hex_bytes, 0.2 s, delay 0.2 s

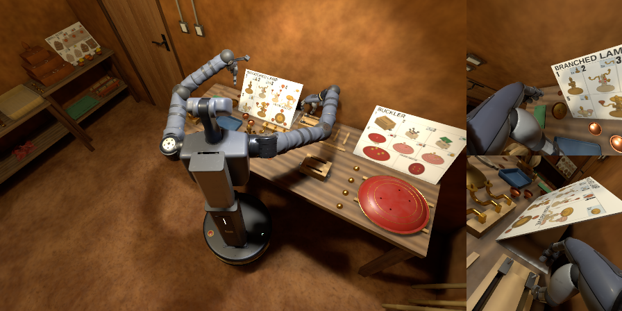R 364 1064 1114, -7 100 5, -82 -9 57, 44, tips 15 17 124, 24 76 126, 6 76 125, -10 40 66, -22 39 60. L -86 812 1194, 0 100 0, -6 0 -100, 96, tips 15 12 123, 21 -106 124, 4 -106 125, -13 -107 122, -28 -104 102. Base. Camera 1165, -10 80 59, 99 12 0

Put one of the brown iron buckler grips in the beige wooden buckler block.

7FD7F78498008008008AE800800800800800800800800800800800800800800800800800800800800800000800800800800800800800800800800800800800800800800800800
